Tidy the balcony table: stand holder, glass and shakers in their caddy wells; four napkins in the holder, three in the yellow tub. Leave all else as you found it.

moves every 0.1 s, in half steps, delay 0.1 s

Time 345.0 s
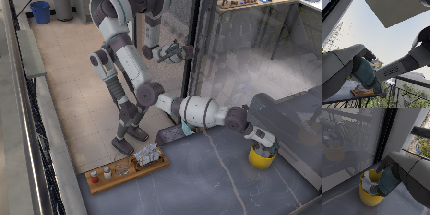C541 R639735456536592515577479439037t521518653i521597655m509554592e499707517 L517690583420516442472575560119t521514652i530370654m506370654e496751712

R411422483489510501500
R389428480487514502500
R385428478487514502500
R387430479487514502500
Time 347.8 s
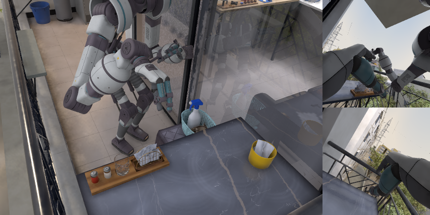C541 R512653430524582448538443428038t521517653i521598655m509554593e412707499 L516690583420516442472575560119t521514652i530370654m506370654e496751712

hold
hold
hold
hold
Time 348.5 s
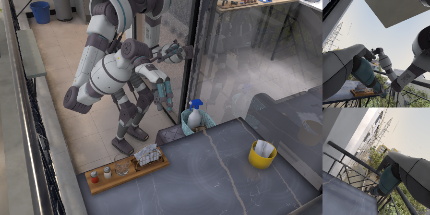C541 R512653430524582448538443428038t521517653i521598655m509554593e412707499 L516690583420516442472575560119t521514652i530370654m506370654e496751712

done
